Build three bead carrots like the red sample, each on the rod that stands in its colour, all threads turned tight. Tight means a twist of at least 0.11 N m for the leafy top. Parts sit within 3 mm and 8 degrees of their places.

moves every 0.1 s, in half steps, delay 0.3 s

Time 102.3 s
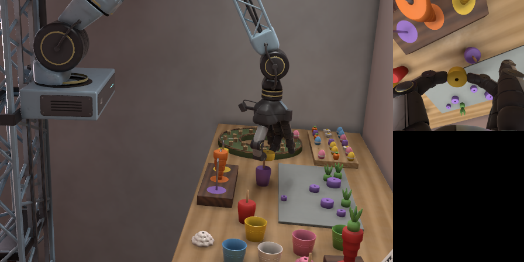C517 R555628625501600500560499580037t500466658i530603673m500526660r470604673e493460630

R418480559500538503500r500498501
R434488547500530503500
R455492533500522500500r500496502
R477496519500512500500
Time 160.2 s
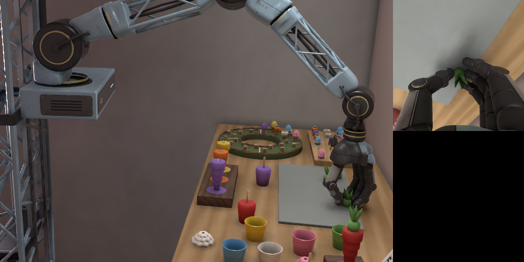C517 R611649596500600500596500529020t500479674i530516676m500523678r470515676e525508623

hold
hold
R500500500
R496496501500496500500
R487486504500488500500
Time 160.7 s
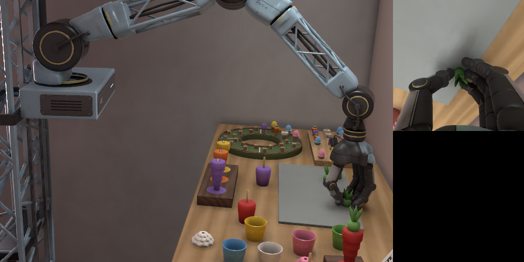C517 R611648596500600500596500529020t500479675i530515676m500523679r470514676e525508623

R477476507500476500500
R458466514500458500500i500499500m500488496r500499500
R441460521500438500500
R422458528500422500500
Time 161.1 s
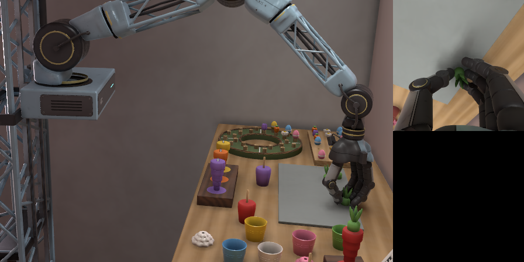C517 R609647596500600500594500534020t500480675i530515676m500523679r470514676e524506623

R412458531500410500500e450412484
R408462533500404500500e447416478
R406464534501402501500e446422473
R405466533501402501500
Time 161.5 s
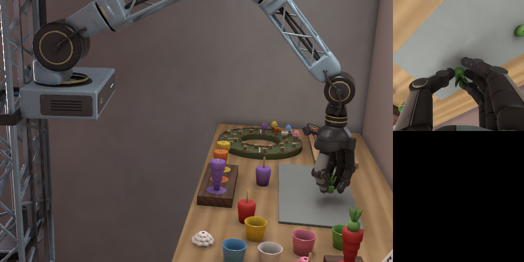C517 R599640600500600500575500566020t500480675i530514676m500523679r470513676e517491621

R404466531500402503500
R405466533499402501500
R405466533501402501500t500506498
R405468533501402501500r500501500
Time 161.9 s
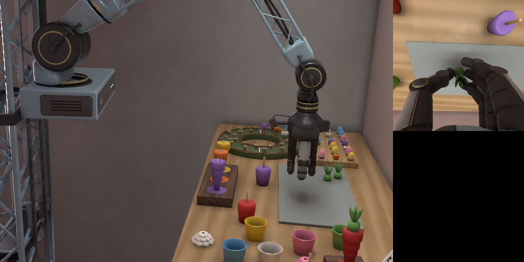C517 R578632608501600500507500600020t500480675i530514676m500523679r470513676e506475616

R404468531500402503500m500487496
R405468535500402503500
R404468534501402501500e443454479
R407470531501402501500e441456480
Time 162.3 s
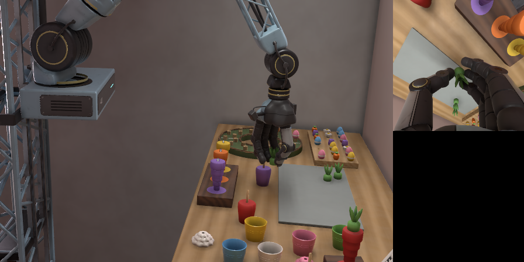C517 R558625615501600500441501581020t500479675i530514676m500523679r470513676e494462610

R407472531501404501500
R412476531500410503500
R421478526501420501500
R440484523501438501500e466482480
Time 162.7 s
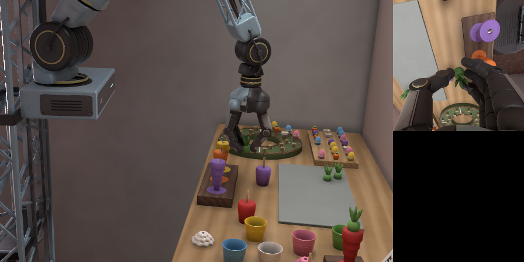C517 R539619622501600500403501524020t500479675i530514676m500523679r470514676e481452606

R455492516501458501500e477492475
R476496509500476500500e490500474
R489500502500488500500e498502477
R496500501
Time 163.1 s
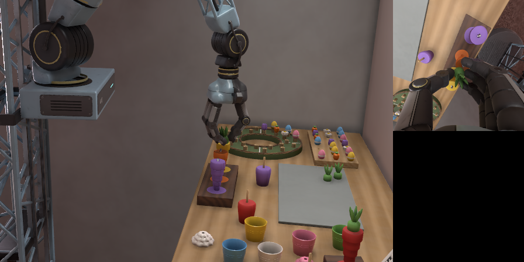C517 R524615627500600500404500473020t500479675i530514676m500523679r470514676e471446603

hold
hold
hold
hold
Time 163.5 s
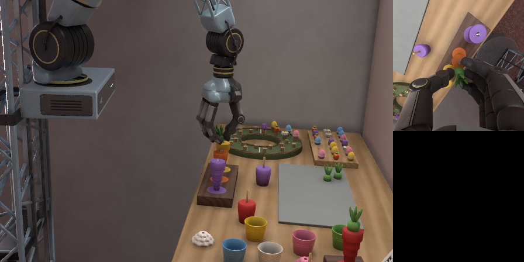C517 R522615628501600500406500465020t500479675i530514676m500523679r470514676e470446599

R502502496
R503504492e502508482
R503508486e507512472
R505512482e510514472
R505516487e515516478
R505518493t500506499m500486495r500499500e516518482
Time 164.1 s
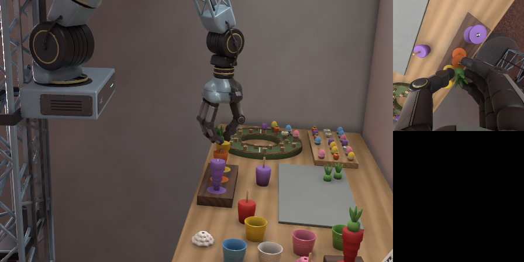C517 R522615628500600500406500465020t500479675i530514676m500523679r470514676e470447598

R503516497e515514487
R501512499e512512489
Rm500488496
Rt500506498m500490497r500501500
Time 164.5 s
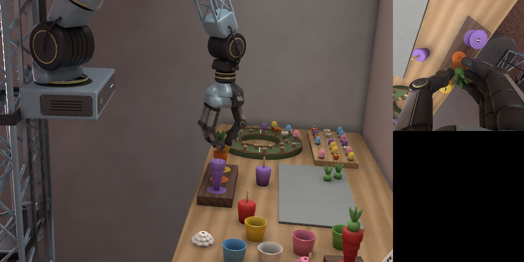C517 R523618625500600500406500465020t500479675i530514676m500523679r470514676e473450593

Ri500501500
Ri500501501m500491498r500501501
R501504501500502500500t500505499r500501501
R501504501500510500500
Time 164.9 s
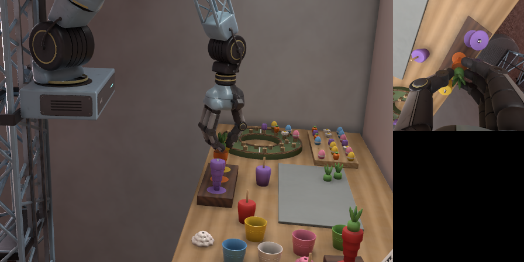C517 R523619625500600500406500465020t500478676i530514676m500522678r470513676e474451591

R501506501500526500500
R501504499500560500500t500504499i500501500m500492498r500501500
R500504497500592500500t500503499m500493498
R501500499500610500500t500501499i500502500m500493498r500502500
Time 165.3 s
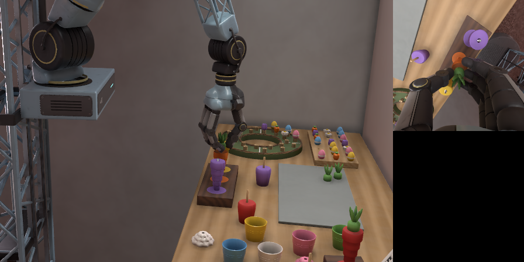C517 R523620625500600500405500470021t500478676i530515677m500522678r470515677e474451592

R500500500500616500500
R500500500500618500500
R500500500500620500500t500503499m500490497
R500500500500620500500t500506498i500498500m500489497r500498500
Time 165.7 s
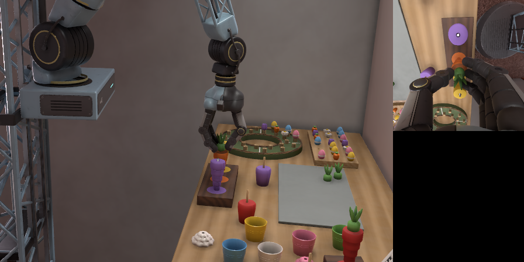C517 R523620624500600500405500532022t500478676i530516677m500523679r470516677e475449599

R500500500499618501500t500509497i500497499m500488496r500497499
R499500501497618500500i500497499r500497499
R500500503499618499500t500507498m500489497e499494564
R500500503499618499500t500506498m500490497
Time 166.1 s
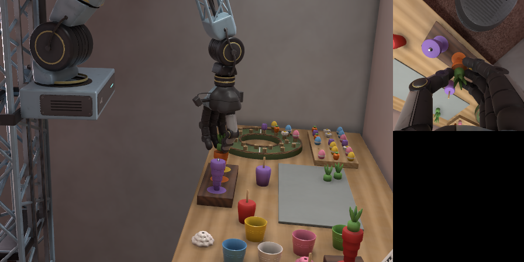C517 R522620624500600501460499591021t500479675i530516677m500523679r470516677e474447609

R501500501500618500500
R501500501500618500500t500505498i500501500m500491497r500501500
R501500501500618500500r500501501
R501500501499618501500t500504499i500501501
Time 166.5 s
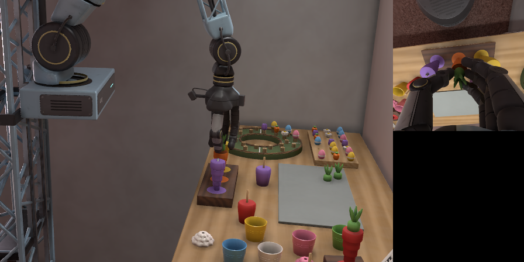C517 R522620625500600500539500592021t500479676i530514676m500523679r470514676e474446620

R503500500499620501500t500505499m500489497
R503500500500618500500t500505498
R503500500500618500500m500491498
R503500500500618500500t500505499m500492498
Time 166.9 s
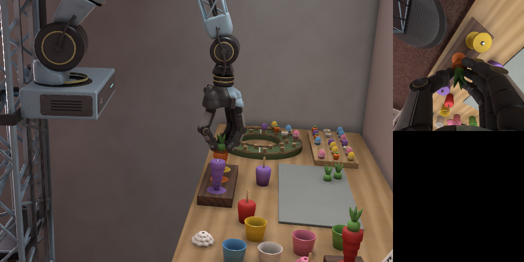C517 R522620625500600500594500533021t500479676i530515677m500523678r470515677e474446630

R503500500499618501500t500504499i500501500r500501500e500510565
R501500501499616501500
R501502501499616501500t500504499m500493498
R501502499497614500500t500503499
